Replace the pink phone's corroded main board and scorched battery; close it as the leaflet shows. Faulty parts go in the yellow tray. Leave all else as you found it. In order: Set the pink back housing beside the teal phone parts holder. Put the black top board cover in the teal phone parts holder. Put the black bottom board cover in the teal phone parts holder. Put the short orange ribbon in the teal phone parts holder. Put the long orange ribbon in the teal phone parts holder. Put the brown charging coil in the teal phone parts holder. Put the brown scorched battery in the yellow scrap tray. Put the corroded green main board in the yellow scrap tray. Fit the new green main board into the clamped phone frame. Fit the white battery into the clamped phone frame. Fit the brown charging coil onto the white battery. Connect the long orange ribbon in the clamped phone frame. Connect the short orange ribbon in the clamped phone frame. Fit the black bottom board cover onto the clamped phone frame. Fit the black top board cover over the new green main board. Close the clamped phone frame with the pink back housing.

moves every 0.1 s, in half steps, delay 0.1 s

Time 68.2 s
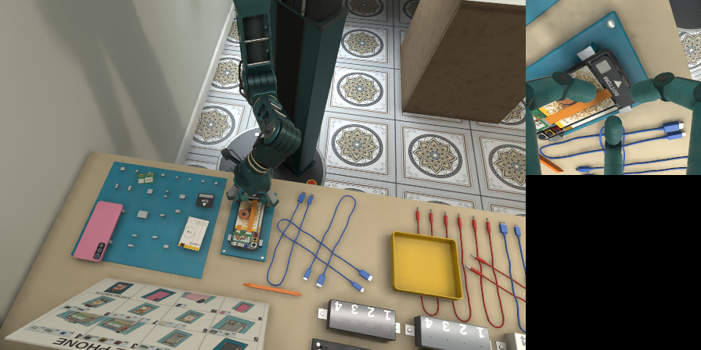C561 R486700346500600498594501533037t500473637i523513637m477513637e490665414

R500524500
R500520500
R500514500
R500508500
hold
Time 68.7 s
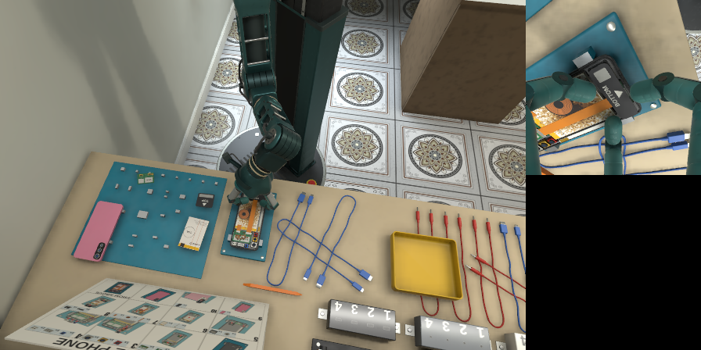C561 R486705346499600498594501533037t500473637i523513637m477513637e490665415

hold
Rt500503500i497498500m502499500
Rt500505500i495497500m504498500
hold
Rt500504500i495497499m504498500
Rm504498500
